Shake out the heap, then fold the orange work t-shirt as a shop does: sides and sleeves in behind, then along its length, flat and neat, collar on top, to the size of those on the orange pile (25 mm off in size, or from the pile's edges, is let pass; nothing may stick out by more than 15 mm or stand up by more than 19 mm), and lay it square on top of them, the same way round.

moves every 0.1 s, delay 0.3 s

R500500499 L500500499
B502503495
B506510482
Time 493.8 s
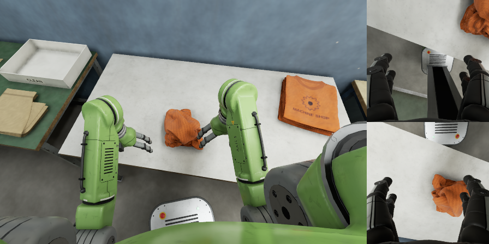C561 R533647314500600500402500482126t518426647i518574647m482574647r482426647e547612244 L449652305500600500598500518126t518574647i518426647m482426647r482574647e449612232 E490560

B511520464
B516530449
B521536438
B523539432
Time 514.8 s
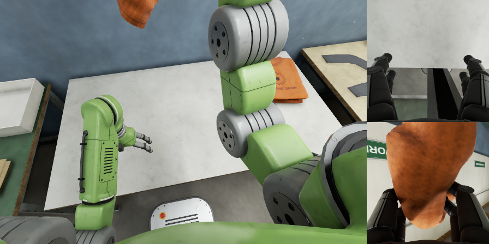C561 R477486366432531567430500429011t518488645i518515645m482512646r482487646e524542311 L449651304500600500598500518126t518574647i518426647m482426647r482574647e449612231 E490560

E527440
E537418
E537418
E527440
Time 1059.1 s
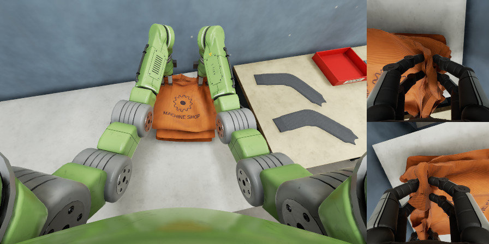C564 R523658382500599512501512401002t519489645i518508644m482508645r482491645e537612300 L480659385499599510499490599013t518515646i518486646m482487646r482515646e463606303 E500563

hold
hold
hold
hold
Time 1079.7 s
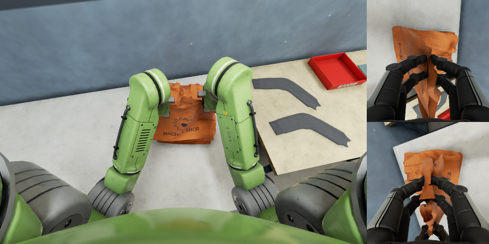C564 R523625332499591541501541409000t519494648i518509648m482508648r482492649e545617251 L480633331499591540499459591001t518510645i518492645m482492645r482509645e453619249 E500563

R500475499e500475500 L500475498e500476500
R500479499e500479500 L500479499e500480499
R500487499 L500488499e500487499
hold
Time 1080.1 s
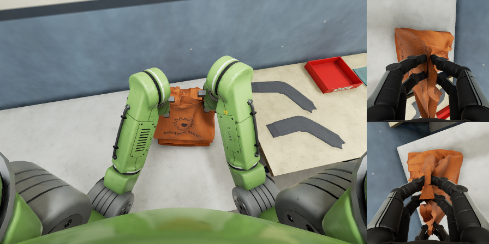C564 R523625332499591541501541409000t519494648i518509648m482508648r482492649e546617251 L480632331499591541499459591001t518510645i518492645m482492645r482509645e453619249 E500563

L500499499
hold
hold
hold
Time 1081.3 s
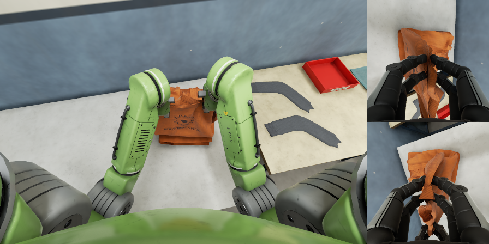C564 R523625330499592540501540408000t519494648i518509648m482508648r482492649e546616249 L480633329499592540499460592001t518510645i518492645m482492645r482509645e452617246 E500563

B455499500
B468499500
B484500500
hold
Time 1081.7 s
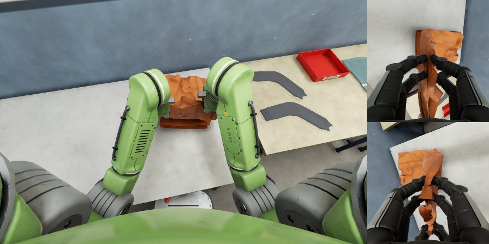C563 R523624332499591541501542409000t519494648i518509648m482508648r482492649e546616256 L480632332499591541499459591001t518510645i518492645m482492645r482509645e452618254 E500563

hold
hold
hold
hold
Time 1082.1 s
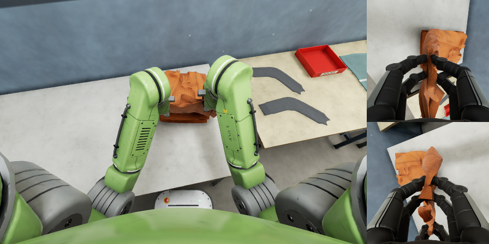C563 R523625333499591541501541409000t519494648i518509648m482508648r482492649e545616253 L480632333499591541499459591001t518510645i518492645m482492645r482509645e453618250 E500563

B500500500
hold
hold
hold
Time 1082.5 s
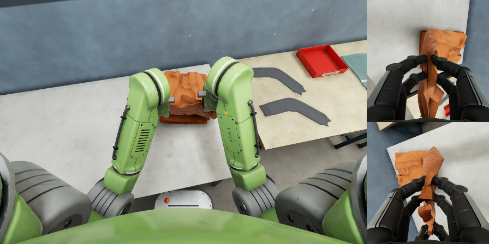C564 R523625331499591541501541409000t519494648i518509648m482508648r482492649e546616250 L480632331499591541499459591001t518510645i518492645m482492645r482509645e452618248 E500563

hold
hold
hold
hold
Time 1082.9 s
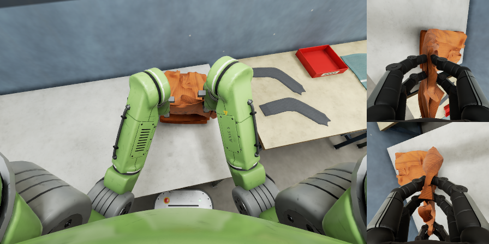C564 R523625332499591541501541409000t519494648i518509648m482508648r482492649e546616251 L480632331499591540499460591001t518510645i518492645m482492645r482509645e453618248 E500563

hold
hold
hold
hold
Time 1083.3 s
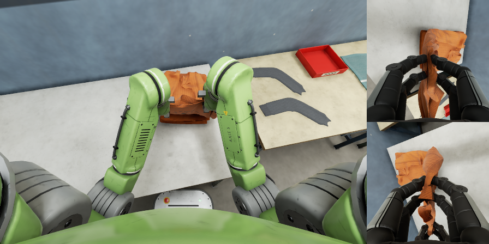C564 R523625332499591541501541409000t519494648i518509648m482508648r482492649e546616251 L480632331499591541499459591001t518510645i518492645m482492645r482509645e452618249 E500563

hold
hold
R500510496 L500510497
R500522493 L500522495
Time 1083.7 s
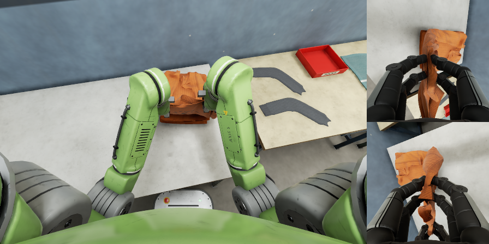C564 R523625332499591541501541409000t519494648i518509648m482508648r482492649e546616251 L480632331499591540499460591001t518510645i518492645m482492645r482509645e453618248 E500563

R500528492 L500528494
R500527493 L500527494501500500500
R499527493 L500527494
R499525493 L500525495
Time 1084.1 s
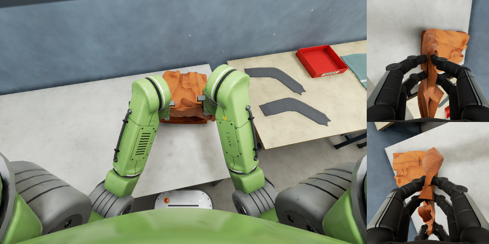C564 R523631330499591541501541409000t519494648i518509648m482508648r482492649e546619249 L480638331499591540499460591001t518510645i518492645m482492645r482509645e452620247 E500563

R500516495 L499516497
hold
L500500499
hold
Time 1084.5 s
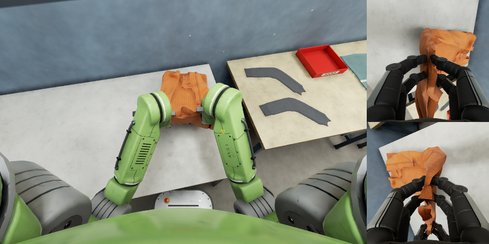C564 R522642328499591541501541409000t519494648i518509648m482508648r482492649e548626244 L480649329499591541499459591001t518510645i518492645m482492645r482509645e449626242 E500563

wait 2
B494500500
B480500501
R500499497501500500500 B464500502
B453499503
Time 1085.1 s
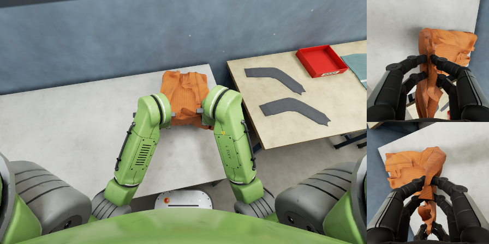C564 R523642328499591541501541409000t519494648i518509648m482508648r482492649e549627243 L480650329499591541499459591001t518510645i518492645m482492645r482509645e449626241 E500563

B447499504
B447499504
B454500503
B467500502
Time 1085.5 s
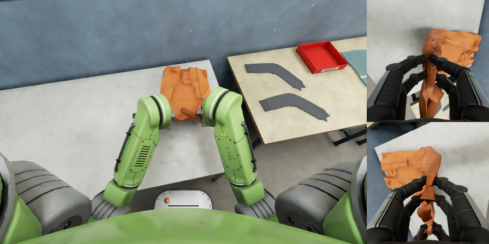C564 R523643326499591541501541409000t519494648i518509648m482508648r482492649e549627238 L480650326499591541499459591001t518510645i518492645m482492645r482509645e449626237 E500563

B484500501
hold
hold
R500501503 L500501503
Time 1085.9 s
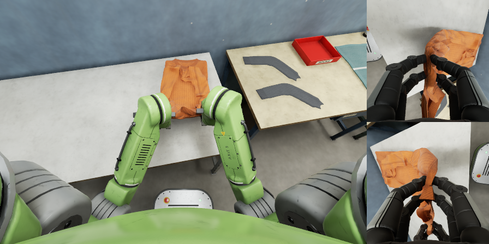C563 R523642330499591542501542409000t519494648i518509648m482508648r482492649e549627247 L480649330499591542499458591001t518510645i518492645m482492645r482509645e449627246 E500563

hold
hold
hold
hold
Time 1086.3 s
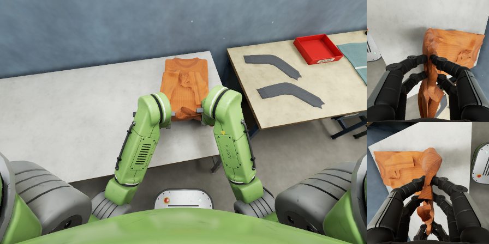C564 R523643327499591541501541409000t519494648i518509648m482508648r482492649e549627241 L480650328499591541499459591001t518510645i518492645m482492645r482509645e449626240 E500563

hold
hold
hold
hold
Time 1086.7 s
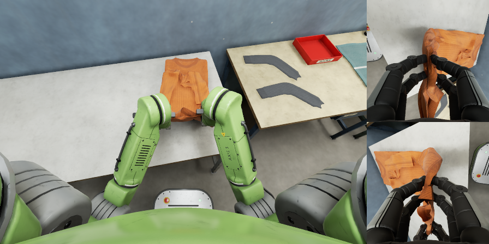C563 R523642328499591542501542409000t519494648i518509648m482508648r482492649e549627244 L480650329499591541499459591001t518510645i518492645m482492645r482509645e449626243 E500563

hold
hold
hold
R501514496502500500500 L501513498502500500500
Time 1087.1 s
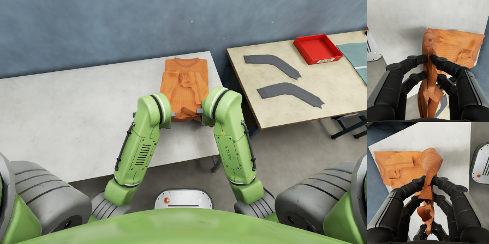C564 R523642328499591541501541409000t519494648i518509648m482508648r482492649e549627242 L480650329499591541499459591001t518510645i518492645m482492645r482509645e449626241 E500563

R502530494504501500500 L502527498504501500500
R502538492504501500500 L502534497504501500500
R501537491505500500500 L502532497505501500500
R502536490505500500500 L502532496505501500500
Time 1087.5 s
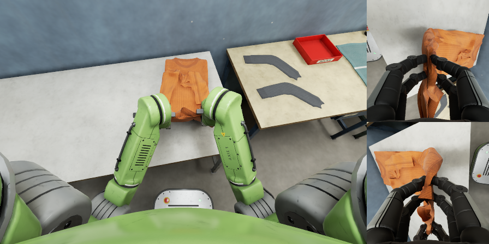C564 R523644328499591542501542409000t519494648i518509648m482508648r482492649e550628242 L480652329499591542499458591001t518510645i518492645m482492645r482509645e449627241 E500563

R502536489505501500500 L501532495505500499500
R501536489505501500500 L501533494505500499500
R500536488506500500500 L501533493506500500500
R500536488507500500500 L500532493507500500500
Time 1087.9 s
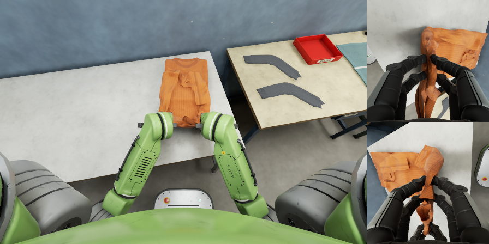C564 R523660324500588548500548412000t519494648i518509648m482508648r482492649e555634231 L481665328500588548501452588001t518510646i518492645m482492645r482509645e445632234 E500563

R500536487507500500500 L500531492507500500500
R500535487507499501500 L500530491507500499500
R500533488507499501500 L500530492507501500500
R500531489506500500500 L500528493506501500500
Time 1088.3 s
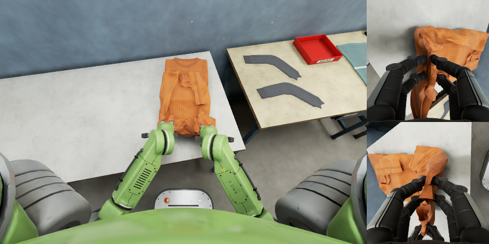C564 R524675320501584555500555416000t519494648i518509648m482508648r482492649e562635221 L481679326500584555500445584001t518510646i518492644m482493645r482509645e440634228 E500563

R500529490506500500500 L500525494506500500500
R500528491506500500500 L500523494506500499500
R500526492506500500500 L500522494506500499500
R500525493506500500500 L500522494505500500500
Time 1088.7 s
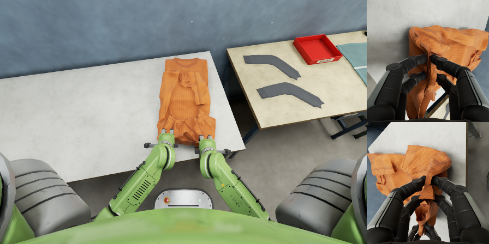C564 R524689316500578562500562422000t519494649i518509648m482508648r482492649e570633216 L481691323500578562501438578001t518510646i518493644m482493645r482509645e435635224 E500563

R500524493505500500500 L500521495505500500500
R500516495503500501500 L500513497
hold
hold
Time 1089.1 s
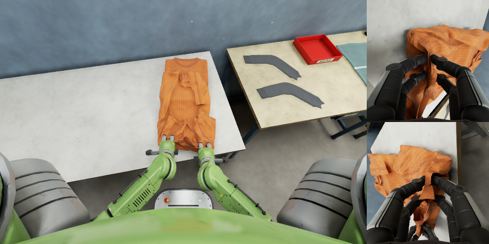C564 R524700313501573569500569427000t519494649i518509648m482508648r482492649e575633217 L481701321500573568500432573001t518510646i518493644m482493645r482509645e431636223 E500563

L499500499
hold
hold
hold
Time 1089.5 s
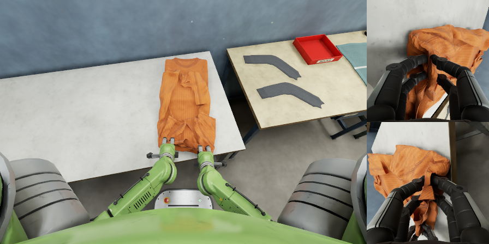C564 R524704311500571571499571429000t519494649i518509648m482508648r482492649e577634218 L481704320500571570500430571001t518510646i518493644m482493645r482509645e431636224 E500563

hold
R500502495501500499500 L500501495502500500500
R500503492502500499500 L499503489503500500500
R500503490502500500500 L499504486503500500500
R500503490502500500500 L500503486503500500500
R499503490503500500500 L500503486
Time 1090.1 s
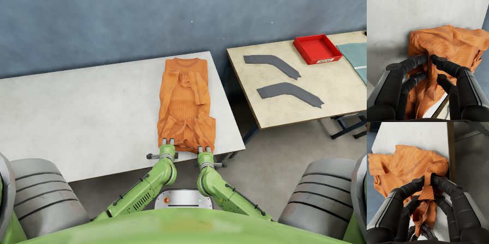C564 R524705310501570571500571430000t519494649i518509648m482508648r482492649e577633218 L481705319500570571500429570001t518510646i518493644m482493645r482509645e430636223 E500563

R499503490503500500500 L499504486502500500500
R499504489503500500500 L499504486503500500500
R500504488503500500500 L500505486504501500500
R500504487503500500500 L500505485504500500500
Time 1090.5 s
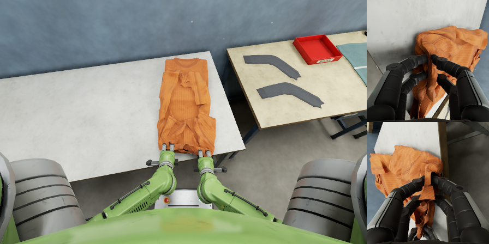C564 R524706306501568574500574432000t519494649i518509648m482508648r482492649e582633222 L481706313500568574500426568001t518510646i518493644m482493645r482509645e425635224 E500563

R500504486503500500500 L500505485503500500500
R500504486503500500500 L500505485503500500500
R500504488503500500500 L499505486503500500500
R500503493 L500503491
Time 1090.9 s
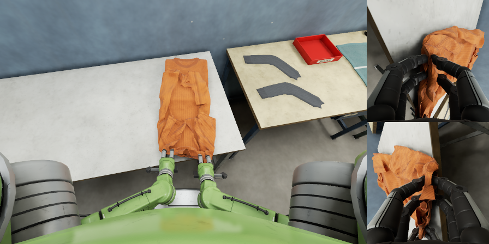C564 R524708301501564577500577436000t519494649i518509648m482508648r482492649e587632229 L481708307500563577500423563001t518510646i518493644m482493645r482510645e419634228 E500563

hold
L500500499
hold
hold
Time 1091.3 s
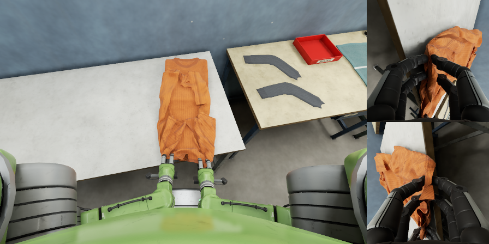C564 R524709297500562579500579438000t519494649i518509648m482508648r482492649e590632237 L481709303501561579500421561001t518510646i518493644m482493645r482510645e416634233 E500563

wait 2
Lt500488494i500514493m500516492r500483492
Lt500501498i500500498m500501498r500498497
L500500499t500515501i500483502m500484502r500514501
Lt500519501i500477503m500478502r500520501
Lt500517501i500479503m500478502r500520502
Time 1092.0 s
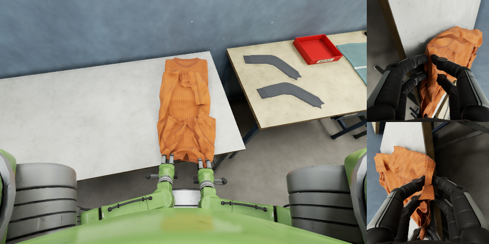C564 R524709297501562579500579438000t519494649i518509648m482508648r482492649e590632237 L481709303500561579500421561001t518510646i518493644m482493645r482510645e416634234 E500563

Lt500507500i500489501m500489500r500510501
Lm500494500
Li500492501m500494501
Li500491501m500494501
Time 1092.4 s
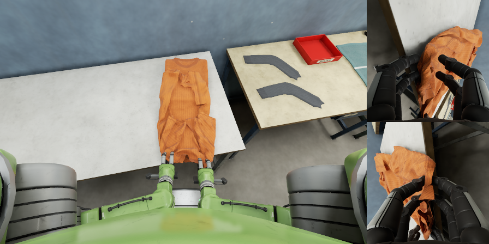C564 R524709297501562579500579438000t519494649i518509648m482508648r482492649e590632237 L481709302501561579501421561036t518528646i518476646m482475646r482527646e416634234 E500563

Lm500493501
Li500490501m500493501
L499502499i500489501m500492502
Li500489501m500492502
L499502499i500488502m500491502
L499502499
Li500488502m500490501
L499502498i500488501
L498502496i500487501m500490501
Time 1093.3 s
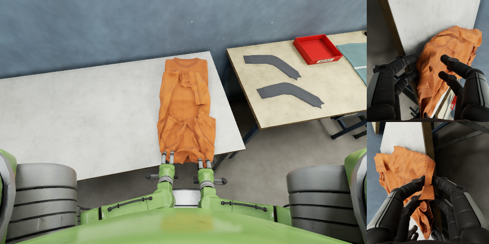C564 R524709297501562579500579438000t519494649i518509648m482508648r482492649e590632237 L481709302501561579501421561042t518530646i518473646m482472646r482530647e416634234 E500563

L498502492
L498501487499500500500m500492501
L499500483498500500500i500488501m500495501
L500498480498500500500m500504500
L500495480498500500500i500505500m500506499
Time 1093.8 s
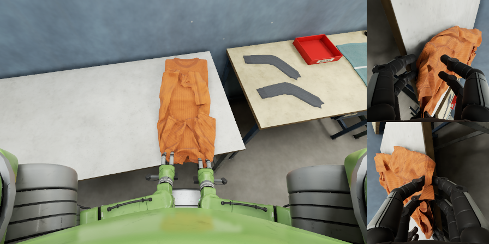C564 R524709297501562579500579438000t519494649i518509648m482508648r482492649e589632238 L481708301500561579501421561043t518530646i518471646m482468647r482530647e415634236 E500563

L500492483i500509500m500506499
R500499500497500500500 L500486489496499500500
R500499500492500500500 L499478496492497499500i500505499
R500498501488500500500 L499471502489496497500
